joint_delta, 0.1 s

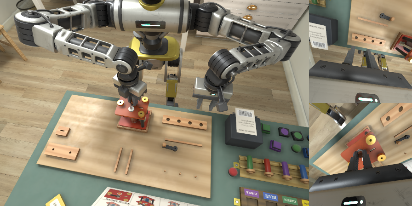R joints 113 24 -104 109 -71 80 -70, 378 -50 150, 1 0 -100, 50 87 0, 14. L joints 99 52 -82 110 101 -102 -128, 407 214 185, 0 0 -100, -13 -99 0, 32. Torso joints 342. Base. Camera 758 59 742, -53 -4 -84, -7 100 0

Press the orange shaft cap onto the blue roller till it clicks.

R499501499502498499501515 L484444491444476515500500 B500500500
